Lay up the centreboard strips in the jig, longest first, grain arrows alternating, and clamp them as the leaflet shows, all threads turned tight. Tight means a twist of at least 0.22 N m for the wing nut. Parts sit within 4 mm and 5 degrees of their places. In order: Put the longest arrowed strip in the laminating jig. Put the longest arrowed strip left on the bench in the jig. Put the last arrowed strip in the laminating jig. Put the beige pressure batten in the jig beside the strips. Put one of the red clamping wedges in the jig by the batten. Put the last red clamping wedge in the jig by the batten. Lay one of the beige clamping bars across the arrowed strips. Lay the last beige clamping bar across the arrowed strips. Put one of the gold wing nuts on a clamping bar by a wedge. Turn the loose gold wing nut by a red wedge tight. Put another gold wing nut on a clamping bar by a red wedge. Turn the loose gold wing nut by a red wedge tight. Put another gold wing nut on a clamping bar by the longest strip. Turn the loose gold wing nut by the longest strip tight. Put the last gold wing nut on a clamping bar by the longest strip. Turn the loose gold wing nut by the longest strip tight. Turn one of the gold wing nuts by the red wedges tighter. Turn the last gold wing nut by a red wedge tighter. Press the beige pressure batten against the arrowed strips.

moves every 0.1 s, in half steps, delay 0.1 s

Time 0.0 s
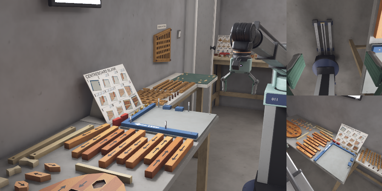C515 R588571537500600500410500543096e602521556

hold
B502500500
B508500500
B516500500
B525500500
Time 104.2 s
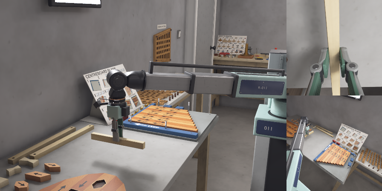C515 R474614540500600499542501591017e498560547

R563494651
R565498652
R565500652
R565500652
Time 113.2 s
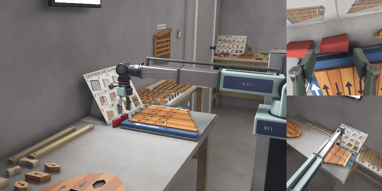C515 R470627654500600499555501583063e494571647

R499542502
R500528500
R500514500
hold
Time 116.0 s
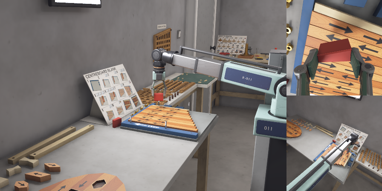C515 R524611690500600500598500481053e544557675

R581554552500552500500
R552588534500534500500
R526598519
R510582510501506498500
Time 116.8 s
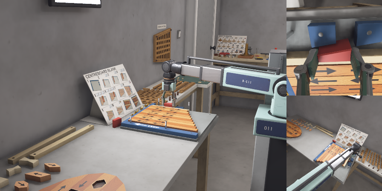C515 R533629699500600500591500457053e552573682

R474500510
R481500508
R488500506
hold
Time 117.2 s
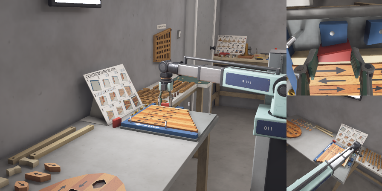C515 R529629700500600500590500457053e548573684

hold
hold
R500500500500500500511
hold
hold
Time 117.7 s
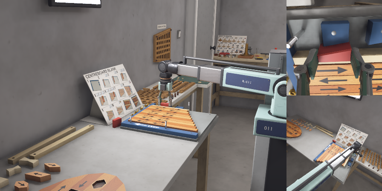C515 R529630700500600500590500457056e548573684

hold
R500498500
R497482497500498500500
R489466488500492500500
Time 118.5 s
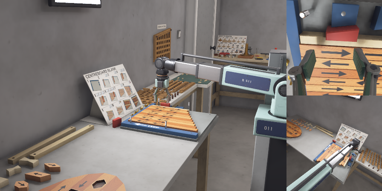C515 R519623691500600500597500475064e540567677

R386492396500438500500
R389496398500440500500
R407498412500448500500
R426498430499458502500
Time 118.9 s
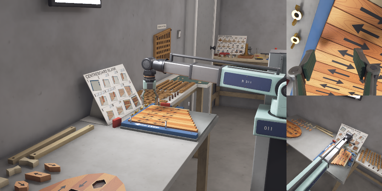C515 R501622674501600500600499510064e523566662

R445500448499468502500
R452500454499474502500
R438500443500466500500
R419502425500456500500
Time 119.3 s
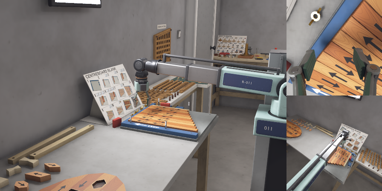C515 R491622665500600500596500528064e514566655

R400502407500446500500
R389504398499440502500
R388506397499440502500
R394510402500442500500
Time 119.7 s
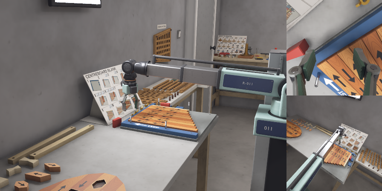C515 R474622649500600500581500558064e497567641

R417516421500454500500
R441518442500468500500
R468512469499482502500
R486506486
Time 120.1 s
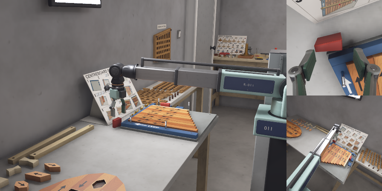C515 R462625637500600500566500575064e486569631

hold
hold
hold
R500514500
R500530500
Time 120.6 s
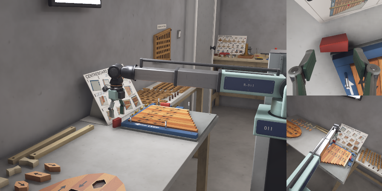C515 R462625637500600500566500576064e486570631

R500542500
R500542500
R500528500
hold
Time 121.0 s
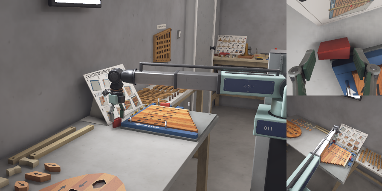C515 R462632637500600500566500575064e486575631

hold
hold
R500500500500498500479
hold
hold
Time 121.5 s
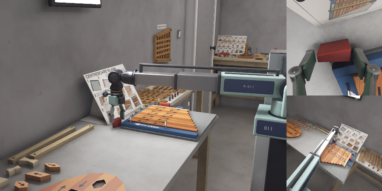C515 R461632637500600500565500576055e486576631

hold
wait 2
R502478501500502500500
R509452505500504500500
R532420518500514500500
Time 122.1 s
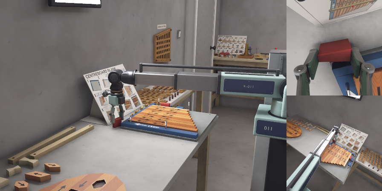C515 R462631637500600500565500576053e486573631

R562404535500524500500
R595412554500538500500
R619430565500548500500
R635454575501554498500
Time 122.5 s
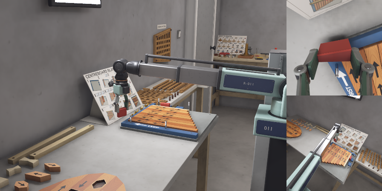C515 R473616643499600500576501565053e500560638

R639470579500556497500
R641482580501558498500
R644490580500558500500
R644496580500558500500
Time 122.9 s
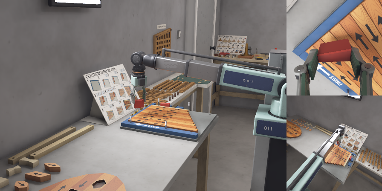C515 R496611657500600500593500536053e522557648

R644498580500558500500
R642500581501558498500
R642500581501558498500
R645500581501558498500
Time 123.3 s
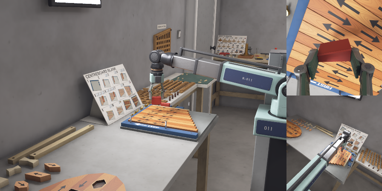C515 R521610670499600500600501502053e545557659

R644502580500558500500
R633508574501554498500
R615520564500546497500
R585554548500534497500
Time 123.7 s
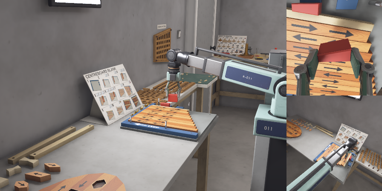C515 R544611684499600500595501470053e566558669

R555588531501522498500
R529596515
R509582508
R493550505500502500500
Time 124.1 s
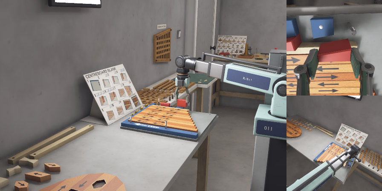C515 R554625689500600500591500458053e572570672

R481526508
R471510510
R470504512
R474502510
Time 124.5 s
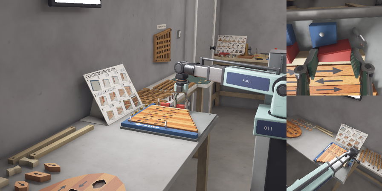C515 R550629691500600500590500457053e568573674

R481500508
R488500506
hold
hold
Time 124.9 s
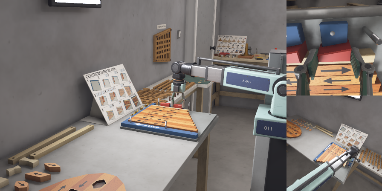C515 R547629692500600500590500457053e566573675

hold
R500500500500500500511
hold
hold
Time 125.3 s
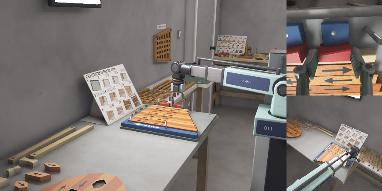C515 R547629692500600500590500457064e566573675

hold
hold
R500490500
R500478500
R500476500
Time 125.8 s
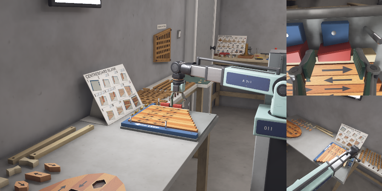C515 R547628692500600500590500457064e566572675

R500480500
hold
hold
hold
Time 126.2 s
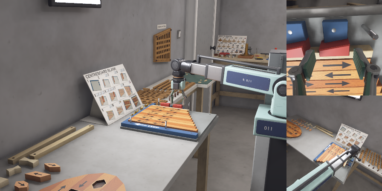C515 R547625692500600500590500457064e566570675

hold
R483492489500500500472
R462484477
R425480455502500501500
R397484440
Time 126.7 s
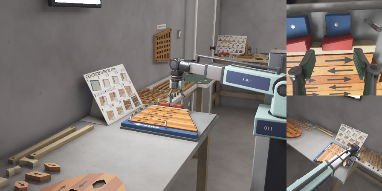C515 R542623688500600500590500457053e561568672

R374488427500498503500
R365492422500498503500
R362494417
R362496417500500503500
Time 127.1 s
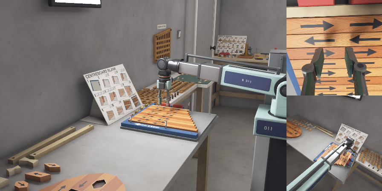C515 R520622676499600501591501458036e542567662

R360498416500500503500
R360498418
R362498417500500503500
R362498417501500506500
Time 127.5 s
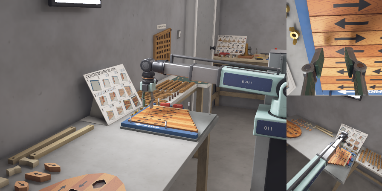C515 R496621661498600502591502458036e520566651

R362500417
R362500417
R359500417500500503500
R359500417
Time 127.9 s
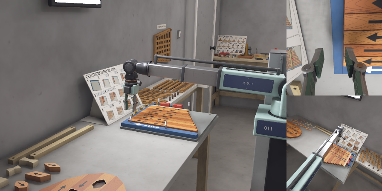C515 R472621647496600502590504458036e498566639

R362500417500498503500
R362500417500498503500
R362498417
R360498418500500503500
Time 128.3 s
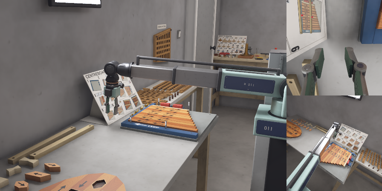C515 R449621633495600503591505458036e476566626

R360500418500500503500
R362502417502500504500
R362504417
R362508417
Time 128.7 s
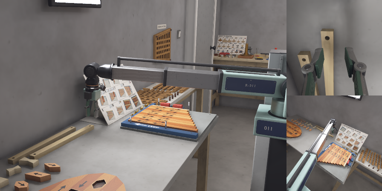C515 R425621619494600504591507458036e453566614

R365512419500500503500
R374518424
R400524440
R430528459500500503500
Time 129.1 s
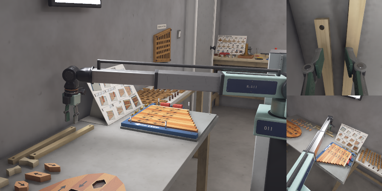C515 R404624606493600504591508458036e432568602

R464522478
hold
R497504497
hold
